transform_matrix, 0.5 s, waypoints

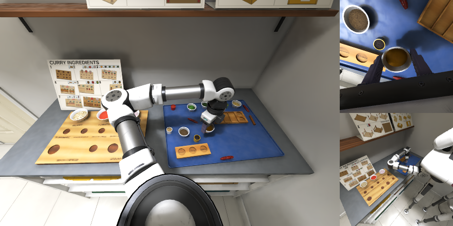R 594 -184 97, 1 0 -100, 66 -75 1, 56. Base. Head 0 48. Camera 249 -1 579, 67 0 -74, 0 -100 0
matrix: 0.747 0.665 0.008 0.594 0.665 -0.747 -0.005 -0.184 0.003 0.009 -1.000 0.097; gripper: 0.056
base: 0.000 0.000 0.000
head: 0.000 0.837

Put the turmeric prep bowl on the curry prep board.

matrix: 0.581 0.814 0.007 0.603 0.814 -0.581 -0.006 0.011 -0.001 0.009 -1.000 0.108; gripper: 0.051
head: -0.002 0.837
